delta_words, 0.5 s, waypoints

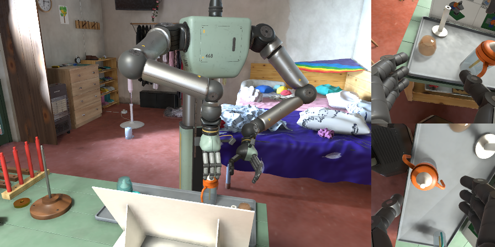R 93 479 922, 0 100 -1, 12 -1 -99, 89, tips 0 -57 145, 23 49 147, 0 49 147, -23 49 147. L 248 539 992, -24 54 -81, -97 -15 18, 80, tips 0 51 145, 23 -46 147, 0 -46 147, -23 -46 147. Base. Camera 645, 0 31 95, 100 -1 0

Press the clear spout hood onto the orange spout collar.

R left 85 down 9 near 64 tipaway 0 close 2t500504500i500502500m500501500r500501500 L left 17 down 12 near 77 tipaway 21 ccw 32 tipright 4 close 4t500496500i500502500m500501500r500502500 B500500500
